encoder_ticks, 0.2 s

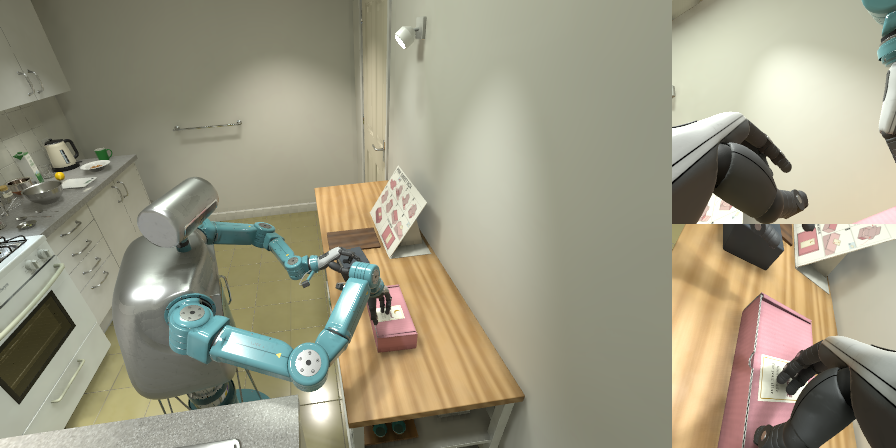R joints 82 40 -59 88 65 -82 -2, 602 -237 102, -4 -25 -97, 77 60 -19, 51, tips 15 15 124, 22 83 126, 4 79 126. L joints 72 20 -84 103 -36 -61 107, 607 -52 168, 78 -45 -44, -50 -2 -86, 14, tips 15 -26 124, 15 -68 125, 6 -43 74. Torso joints 260. Base. Camera 237 -902 911, 29 80 -52, 93 -37 -6
2976,2508,1376,3044,2793,1117,2027,51,15,15,124,22,83,126,4,79,126,2866,2278,1091,3224,1637,1354,3271,14,15,-26,124,15,-68,125,6,-43,74,260,0,0,2048

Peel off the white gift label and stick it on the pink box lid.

2981,2582,1419,3113,2814,1096,2089,82,15,-3,124,22,99,125,4,96,126,2949,2332,1093,3261,1807,1406,3190,37,15,-8,124,15,-86,125,6,-43,73,259,0,0,2048
